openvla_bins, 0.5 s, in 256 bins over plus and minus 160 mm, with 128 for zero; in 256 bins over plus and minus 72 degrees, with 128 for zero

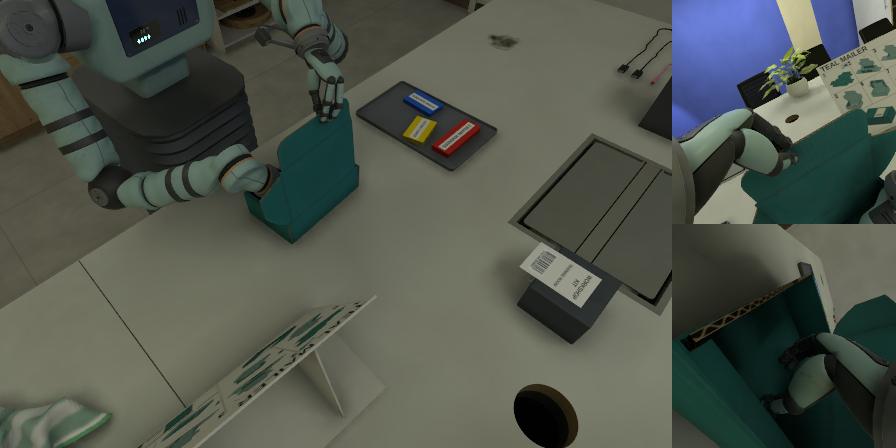R -75 -33 919, 29 74 60, 66 -61 43, 46, tips 12 10 104, 18 69 105, 4 68 105. L -22 -193 752, -6 91 41, -70 -34 63, 0, tips 13 -33 103, 18 -43 105, 5 -42 104. Base. Camera 1470, -3 -61 -79

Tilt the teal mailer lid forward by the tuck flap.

128 128 128 128 128 128 148 128 128 128 128 128 128 128 128 128 112 124 147 103 150 111 0 128 128 128 128 128 128 128 128 128 128 128 128
